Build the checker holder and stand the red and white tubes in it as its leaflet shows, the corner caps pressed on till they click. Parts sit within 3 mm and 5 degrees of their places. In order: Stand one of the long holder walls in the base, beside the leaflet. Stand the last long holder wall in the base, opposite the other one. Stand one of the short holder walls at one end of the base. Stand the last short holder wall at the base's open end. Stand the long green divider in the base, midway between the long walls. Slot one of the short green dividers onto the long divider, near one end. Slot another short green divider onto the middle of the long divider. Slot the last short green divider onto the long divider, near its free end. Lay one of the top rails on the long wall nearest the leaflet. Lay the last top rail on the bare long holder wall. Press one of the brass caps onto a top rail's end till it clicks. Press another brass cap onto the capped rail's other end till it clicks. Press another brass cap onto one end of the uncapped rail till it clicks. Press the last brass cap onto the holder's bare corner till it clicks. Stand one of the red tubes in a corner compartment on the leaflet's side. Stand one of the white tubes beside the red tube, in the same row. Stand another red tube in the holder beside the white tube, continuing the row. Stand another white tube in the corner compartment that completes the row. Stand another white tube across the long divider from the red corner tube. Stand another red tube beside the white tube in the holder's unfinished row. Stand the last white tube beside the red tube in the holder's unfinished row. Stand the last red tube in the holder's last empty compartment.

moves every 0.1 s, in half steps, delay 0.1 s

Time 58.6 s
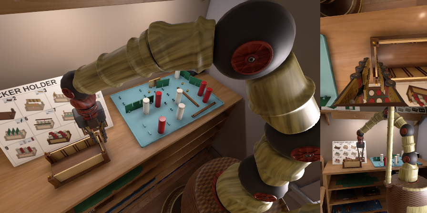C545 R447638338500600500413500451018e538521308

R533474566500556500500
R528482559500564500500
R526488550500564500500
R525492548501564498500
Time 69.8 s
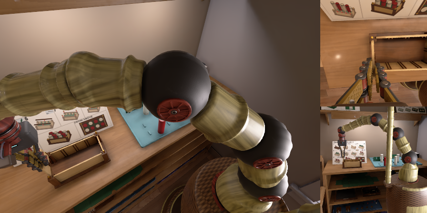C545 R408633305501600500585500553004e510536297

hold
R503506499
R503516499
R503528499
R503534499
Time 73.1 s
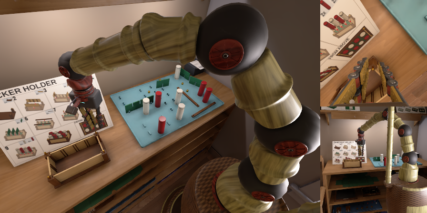C545 R444634355500600499597500474024e535523316

R580498601501554498500
R580500604501554498500
R580498604501556498500
R578500600503552499500
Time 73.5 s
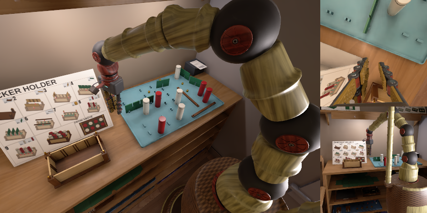C545 R459634375500600499581500441024e541522322

R574500595503544499500
R565502583501532498500
R552502568501518498500
R537506548
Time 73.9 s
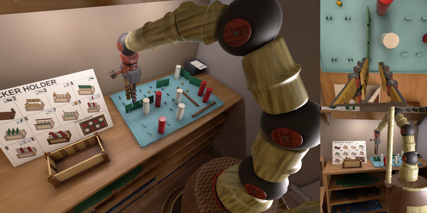C545 R476635397500600499556499417024e546523332

R521508527
R512506512503500499500
hold
R503498499
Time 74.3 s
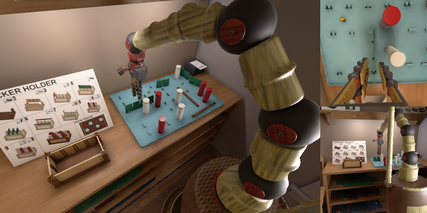C545 R480637403500600499555499416024e547524333

hold
hold
hold
R503510499
R503526499
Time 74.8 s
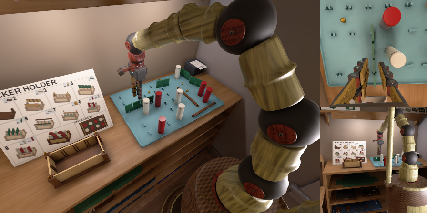C545 R480637403500600500555500416024e546524334

R503542499
R503546499
R503536499
R503518499500500500476
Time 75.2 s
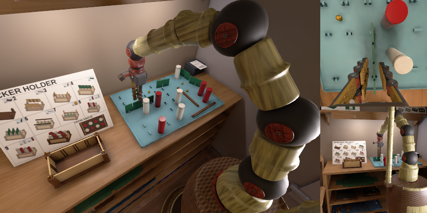C545 R480647403500600499555499416024e544527336

R503506499
hold
hold
hold
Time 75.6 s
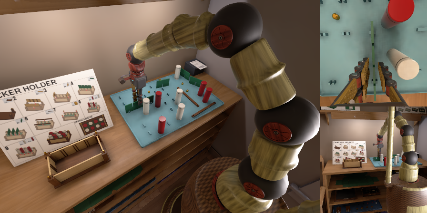C545 R480649403501600499555499416018e544528337

hold
hold
hold
hold
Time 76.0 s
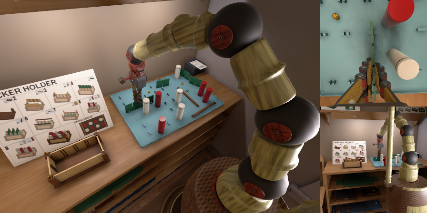C545 R480649403501600500555499416004e544528337

hold
R503492499
R503478499
R501458498
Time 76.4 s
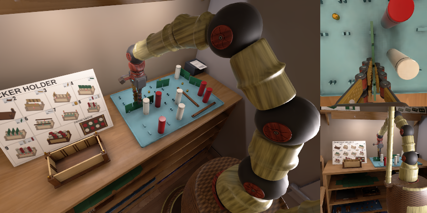C545 R480649403501600499555499416004e544527336

R495432492
R484414484
R466416468
R446428454500502500500
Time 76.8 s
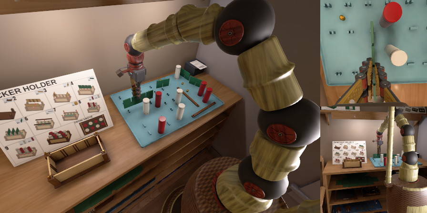C545 R477634401500600500555500416004e546523331

R425442439
R410452428
R407464417
R412472410
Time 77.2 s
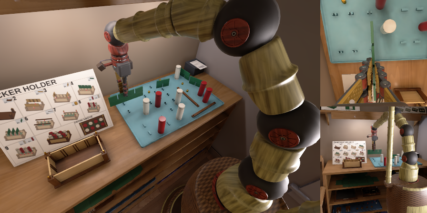C545 R462623389501600500554500416004e542522326

R419480401
R427488396
R435492389
R441498384
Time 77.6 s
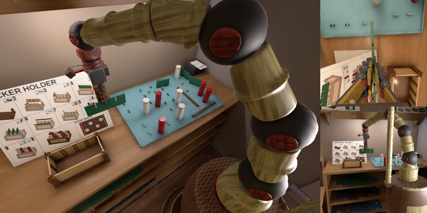C545 R442619364501600501554500416004e533523317

R449506379499502502500
R454510377
R460516383
R464520392
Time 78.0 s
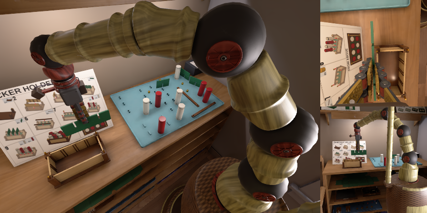C545 R430621338501600501553500415004e528524307

R471528413
R479532438
R490530466
R498522487
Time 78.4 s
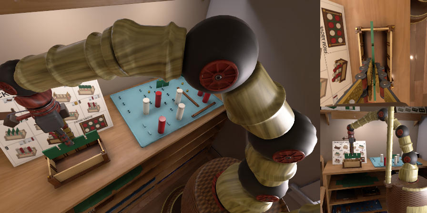C545 R424628321501600501553500415004e523527303

R504510498
hold
hold
hold
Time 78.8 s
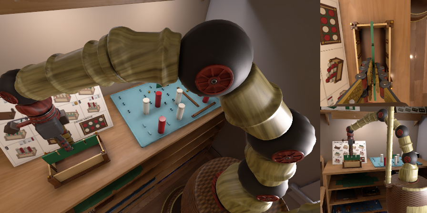C545 R424631320500600500553500415004e523527303

hold
R500500500
R500502500
R502504501
R503502499501500503500
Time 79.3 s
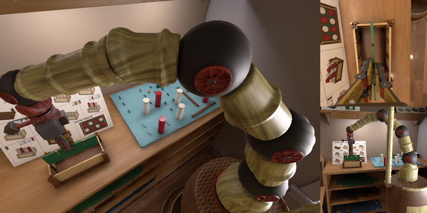C545 R424632320501600500553500415004e522528303

R503502499
R503502499
R503502499
hold
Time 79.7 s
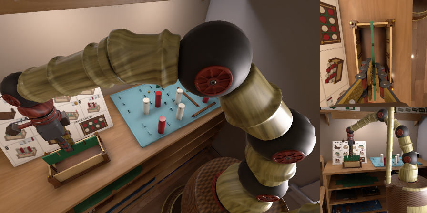C545 R424633320500600500553501415004e523528303

hold
R503504499
R503514499
R503528499
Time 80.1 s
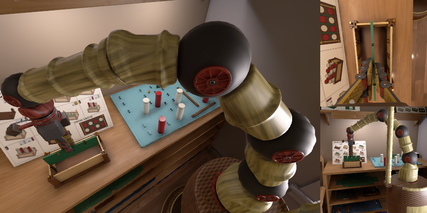C545 R424634320500600500553501415004e522528303

R503536499
R503540499
R503536499
R504528498
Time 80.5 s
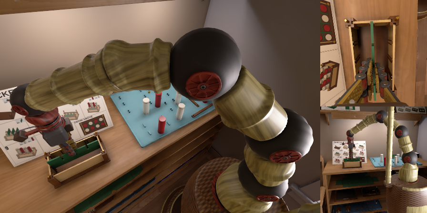C545 R424643320500600500553500415004e519531303

R503522499
R503510499
hold
hold
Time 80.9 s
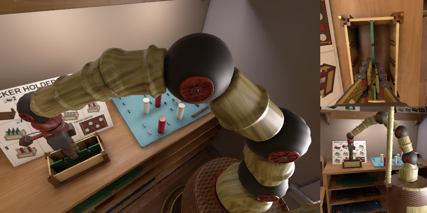C545 R424647320500600501553501415004e518532303

hold
R503498499500500500510
R503498499500500500509
hold
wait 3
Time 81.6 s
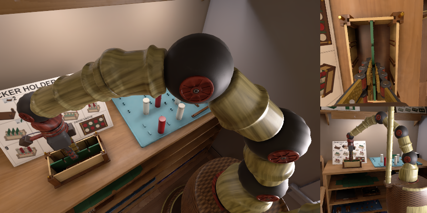C545 R424648320500600500553500415012e518532303

hold
hold
R503494499
R503480499
R504462500500500500509
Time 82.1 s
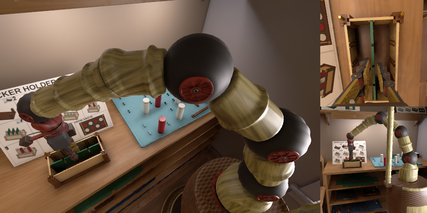C545 R424647320500600501553500415015e519532303

R509452508
R518452520
R533450546
R551448567
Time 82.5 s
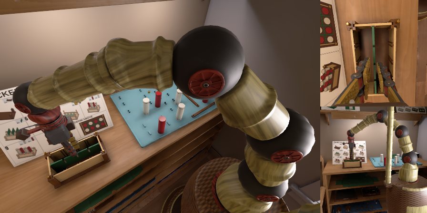C545 R425639322500600501553501415018e522529304

R564448587500502500500
R573454597500504500500
R574466602501504498500
R575478605501504498500
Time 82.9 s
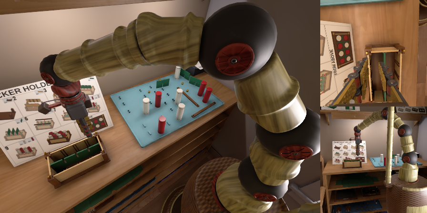C545 R440628343499600500552500414024e535521311

R574490607501504498500
R577498606501504498500
R578504607501504498500
R578508607501504498500
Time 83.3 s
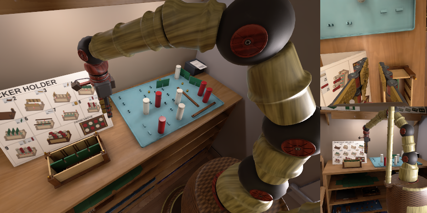C545 R456627367499600499549500413024e543520318

R577512606501504498500
R577512606501506498500
R577512606
R577512609503504499500
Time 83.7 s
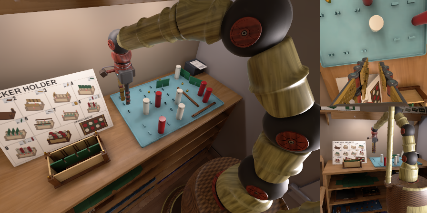C545 R472630390500600499546499411024e547521328

R577510609503504499500
R577512606503504499500
R577512606503504499500
R577512606501504498500
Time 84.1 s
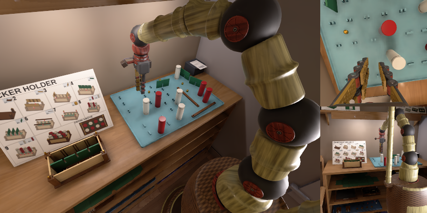C545 R488633414499600499543499410024e550525339

R575510608501504498500
R575512608503504499500
R574512602503504499500
R569512595
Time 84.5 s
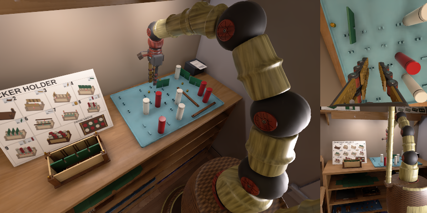C545 R504636438499600499540499409024e554532353

R557512580
R545514562
R529512538
R517510519
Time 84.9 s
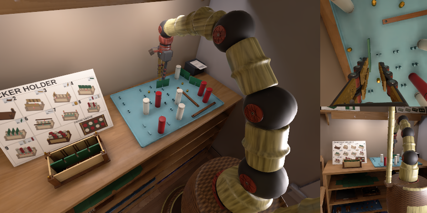C545 R515639454500600499540499408024e556538363

R506506506
hold
hold
hold
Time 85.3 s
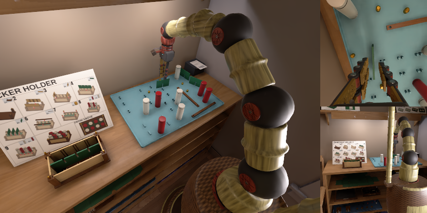C545 R516640456500600499540499408024e556539363

hold
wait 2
R499498497
hold
hold
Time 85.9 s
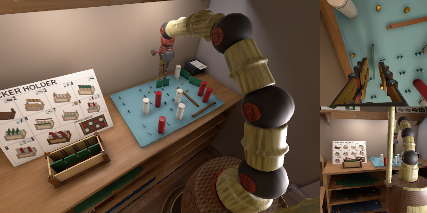C545 R516641456500600500540500408024e556539363

hold
R501510498
R500524500
R500526500
R503518499500500500476
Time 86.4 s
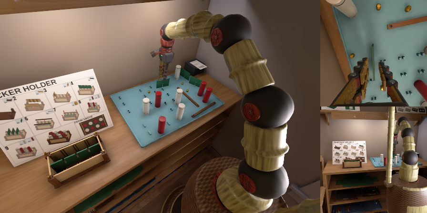C545 R516644456500600499540499408024e555540364

R504508498
hold
R501496498
hold
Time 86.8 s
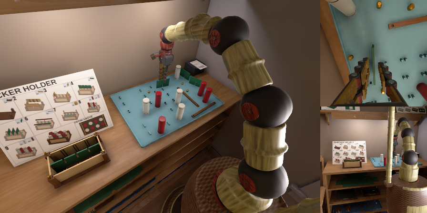C545 R516647456500600499540499408015e555541365

hold
hold
hold
hold
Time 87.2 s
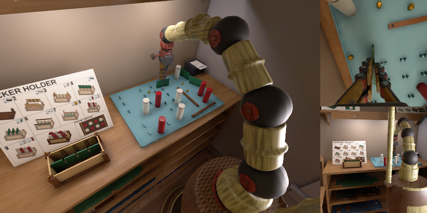C545 R516647456500600499540499408004e555541365

hold
R501494498
R501480498
R500466496
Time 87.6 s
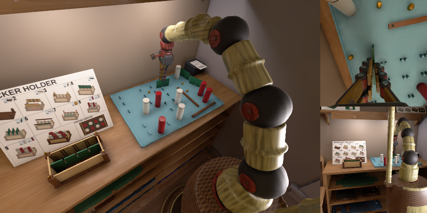C545 R516646456500600499540499408004e555540364

R494460490
R487464478500498500500
R469468454500494500500
R452472432500490500500
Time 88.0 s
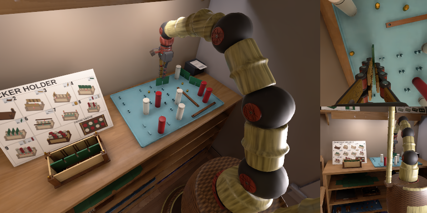C545 R514640454500600500540500409004e556537362

R438474412500482500500
R431476401498472499500
R427478396498464499500
R427478396497458501500
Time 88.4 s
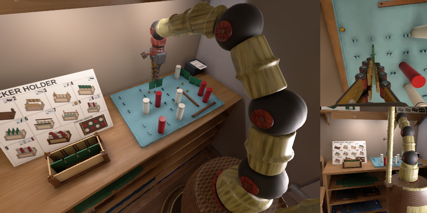C545 R499634433501600500556500417004e551528346

R429478397499456502500
R430478398499456502500
R429478397497458501500
R428478399497458501500
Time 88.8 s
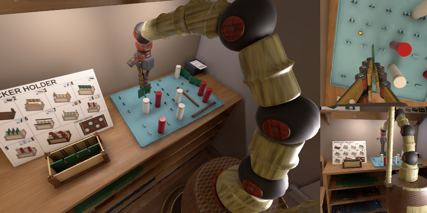C545 R483630410500600501579500439004e548523334

R428478399497458501500
R429478397497456501500
R427478396499456502500
R427478396499458502500
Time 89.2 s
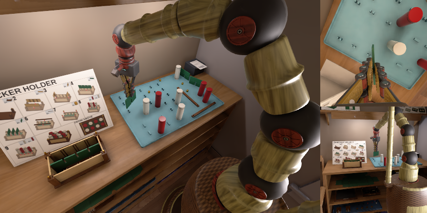C545 R467626388501600500595499468004e544520324

R429478397497458501500
R428478399497456501500
R428480399499456502500
R426482398499458502500
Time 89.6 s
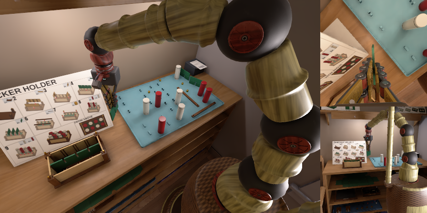C545 R451622365501600500600499500004e539520316

R427486396497458501500
R427490396497458501500
R427496396499458502500
R428502399499460502500
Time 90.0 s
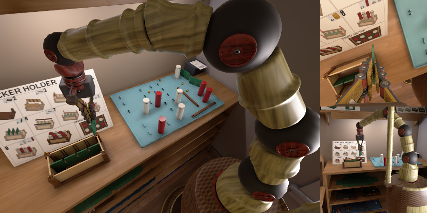C545 R435620342501600500595499531004e530523309

R432510404499468502500
R437516411498476503500
R449520425498486503500
R463522445499494502500
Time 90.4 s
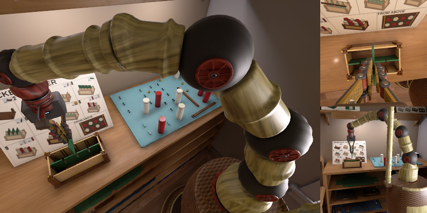C545 R420623321500600500586499552004e520528302

R479520469
R492516486
R500508496
hold
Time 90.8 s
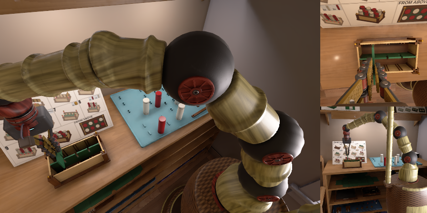C545 R415628315500600500585500553004e517531301

hold
hold
hold
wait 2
R504494500
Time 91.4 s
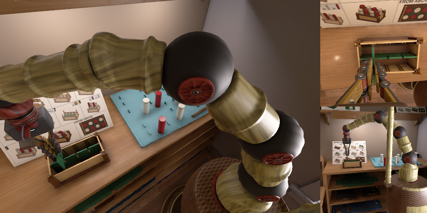C545 R416628315500600500585500553004e517531301

hold
hold
hold
R503498499
R501500498
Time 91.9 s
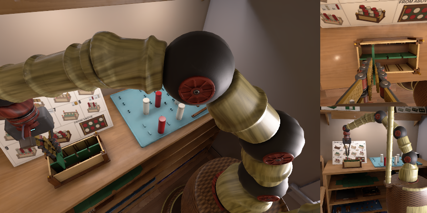C545 R416628315500600500585500553004e517531301

R502502497
R504502498
R503502499
R503502499
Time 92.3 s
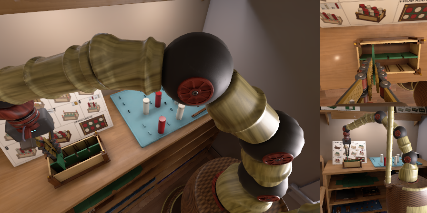C545 R416629315500600500585500553004e517531301

R503502499
R503500499
hold
hold
